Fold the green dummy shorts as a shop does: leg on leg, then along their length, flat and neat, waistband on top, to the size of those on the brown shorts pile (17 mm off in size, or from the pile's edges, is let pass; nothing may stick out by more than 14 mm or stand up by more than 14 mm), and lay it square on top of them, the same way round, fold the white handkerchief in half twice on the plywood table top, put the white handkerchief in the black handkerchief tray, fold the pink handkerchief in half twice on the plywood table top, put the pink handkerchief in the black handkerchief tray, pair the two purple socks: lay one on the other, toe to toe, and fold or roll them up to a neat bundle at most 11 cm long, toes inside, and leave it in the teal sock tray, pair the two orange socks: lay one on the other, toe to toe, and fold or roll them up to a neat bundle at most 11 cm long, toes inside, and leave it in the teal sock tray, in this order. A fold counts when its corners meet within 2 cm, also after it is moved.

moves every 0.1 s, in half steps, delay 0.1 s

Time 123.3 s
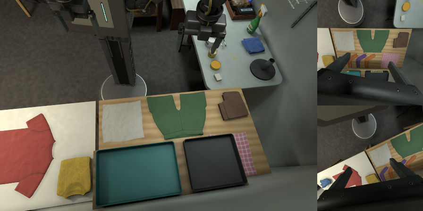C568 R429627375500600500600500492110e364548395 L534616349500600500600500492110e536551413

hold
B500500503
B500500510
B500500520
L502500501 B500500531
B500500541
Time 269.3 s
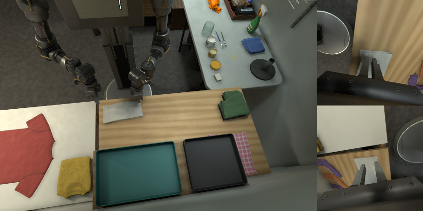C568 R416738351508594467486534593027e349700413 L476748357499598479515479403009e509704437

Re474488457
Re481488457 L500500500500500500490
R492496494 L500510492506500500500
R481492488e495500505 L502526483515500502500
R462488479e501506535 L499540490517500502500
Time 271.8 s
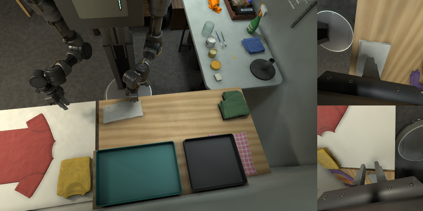C568 R374734339529591470490535593027e391703418 L470742354498599486515487402000e497704432

R502500501500500500500
R500500502
hold
hold
hold
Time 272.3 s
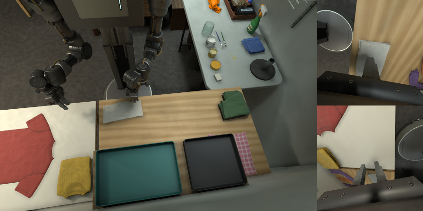C568 R374734339530591470490534593027e391703417 L470741354498599486515486402000e497704432

R500498502 L500500502
R499498502
L500500502
hold
hold
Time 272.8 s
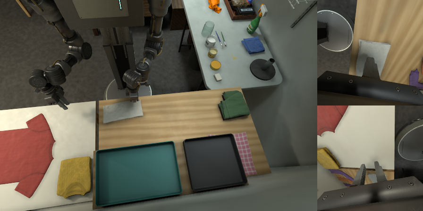C568 R374734339529591470490534593027e390703417 L470741354498599486515486402000e497704432

hold
hold
Re482502501
Re466504503
Re466504503
hold
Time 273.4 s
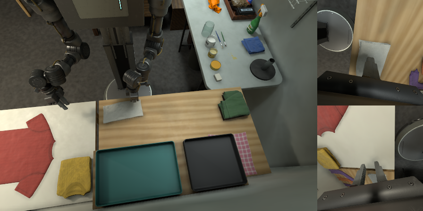C568 R374734339529591470491534593027e387703418 L470741354498599486515486402000e497704432

hold
R502500500
hold
hold
hold
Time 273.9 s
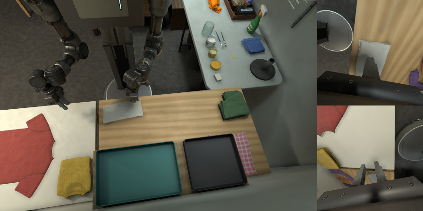C568 R374734339529591470490534593027e385703418 L470741354498599486515486402000e497704432

B500500495
B500500481
B500500462
R497500503 L498500499 B500500447
L496500499 B500500439
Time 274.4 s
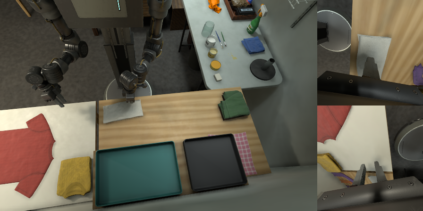C568 R366734344527591468498534594027e384703421 L464742352497599486507486401000e497704429

B500500439
B500500445
B500500456
B500500473
R501500498
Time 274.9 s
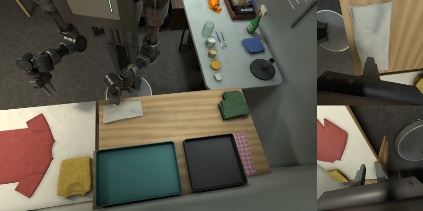C568 R347734361520591463516534592027e380703433 L444742348494599487488486402000e492704416

R503500497 L502500500
hold
hold
hold
R498500500
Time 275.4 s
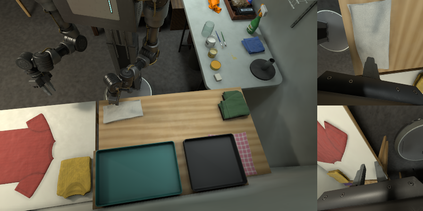C568 R347734361520591463517534592027e380703433 L444742348494599487487486402000e492704416

hold
hold
hold
hold
Le520502491
Le537502482
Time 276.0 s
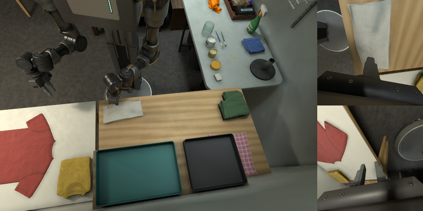C568 R347734361520591463517534592027e380703433 L444742348494599487487486402000e492704416

Le541500475
Le535498475
Le532498471
Le529496468
Le526496464
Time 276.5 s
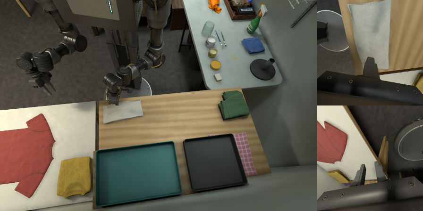C568 R347734361520591463517534592027e380703433 L444742348494599487487486402000e500704410

Le523494461
Le519494460
Le516492457
Le513490453
Le510488450
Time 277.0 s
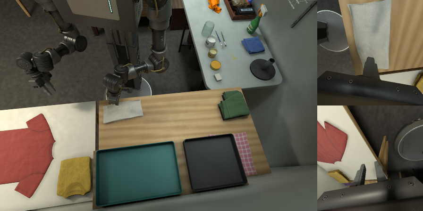C568 R347734361520591463517534592027e380704433 L444742348494599487487486402000e506702400

Le507486449
Le504484445
Le500482444
Le498480443
Le497476439
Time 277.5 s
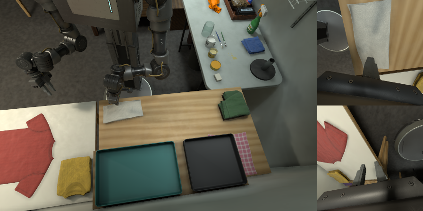C568 R347734361520591463517534592027e380703433 L444742348494599487487486402000e507699387

Le495480450
hold
hold
hold
L497498497497504503510
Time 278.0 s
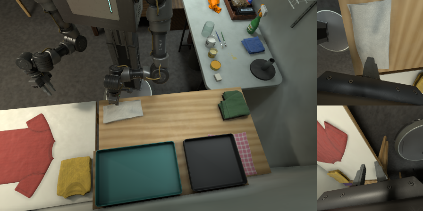C568 R347734361520591463517534592027e380704433 L444742348494599487487486402000e507695378

L496500493491510506509e501516535
L493500489485518512500e494528572
L492498486481522515509e476538607
L492496484479522516500e446538636
L492496484479520514500e406530663
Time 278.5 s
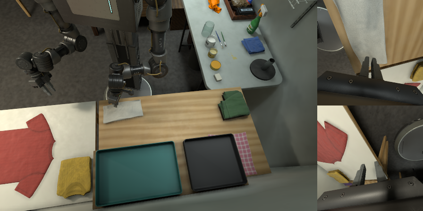C568 R347734361520591463517534592027e380703433 L442741345483596478477475406012e505700390

L499502490484514508500e407514646
L507504496e455502590
L506502499496502499500e502500541
Le520502522
Le519502518
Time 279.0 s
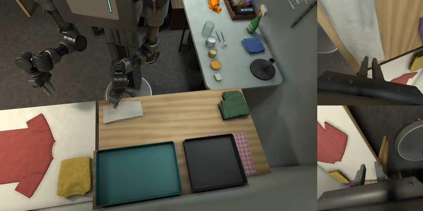C568 R347734361520591463517534592027e380703433 L442741344476593472470466411012e492704417

L500500500e517502518
Le513502517
Le511502518
hold
Le506500515
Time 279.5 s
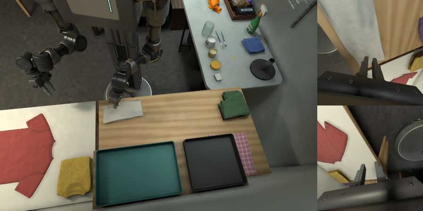C568 R347734361520591463517534592027e380703433 L442741344476593472470465411012e496704421

hold
L500498498499502502504
L494498491492512508500e452496547
L493498489485518512500e422488567
L499500494e445490549
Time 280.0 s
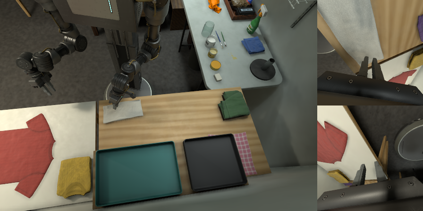C568 R347734361520591463517534592027e380703433 L442741342472591470468462413016e494703425

L500500500495506503500e489496515
Le526506487
Le532506479
Le529506478
L498500499499502502505e524504479
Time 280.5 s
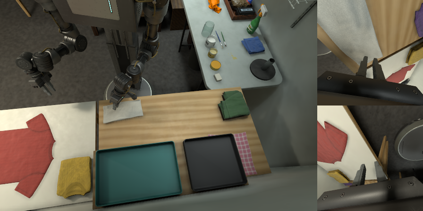C568 R347734361520591463517534592027e380703433 L442741342468589468465457417016e491703429

L495500495491510506500e510502491
L495500487485520512510
L494500483479524516500
L494498483479524516500
L497500486483520513500
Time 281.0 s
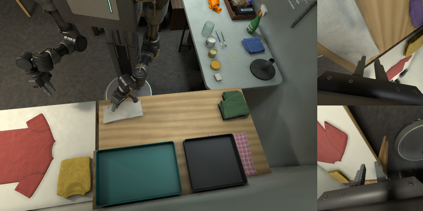C568 R347734361520591463517534592027e380703433 L440741339457582463459445427026e493703427

L498500490486514510500
L499500494493508506500
L500500498499504502503
hold
hold
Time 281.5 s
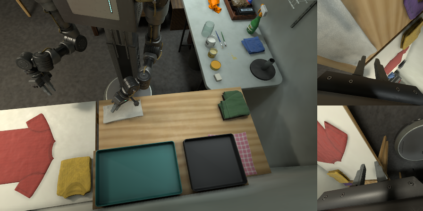C568 R347734361520591463517534592027e380703433 L440741338448576461456438435026e496704426

hold
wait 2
L500498500e526500495
Le562500478
Le591498462
Le599494452
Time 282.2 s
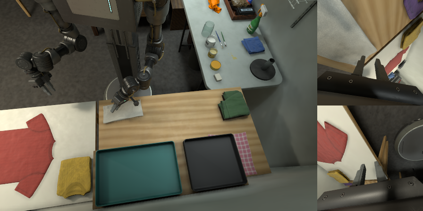C568 R347734361520591463517534592027e380703433 L440741337449577461456438435029e502704424

L500500500498500500500e595488445
Le589482438
L498500500500500500500e581478432
Le574472427
Le565468425
